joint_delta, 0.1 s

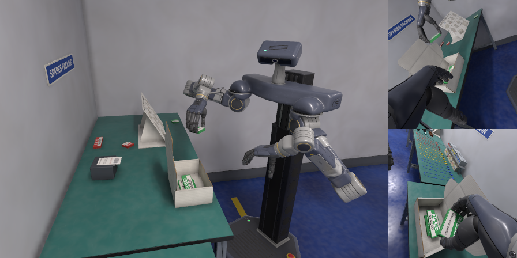R joints 56 99 -60 118 90 -74 38, 422 -101 1100, 6 12 -99, 86 51 11, 64, tips 15 7 124, 20 86 125, 4 86 125, -12 86 122, -28 88 110. L joints 78 59 -54 116 110 -97 -37, 339 215 1019, 6 -20 -98, -25 94 -21, 91, tips 15 6 125, 21 -100 125, 4 -100 125, -13 -101 121, -28 -99 105. Torso joints 534. Base. Camera 1052 832 1552, -50 -78 -38, -84 54 1

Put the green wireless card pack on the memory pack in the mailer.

R388523377489338487752485t500524497i500486499m500492499r500497500l500501500 L500501501500502500501499i500499500m500499500r500499500l500499499 T499 B500500500
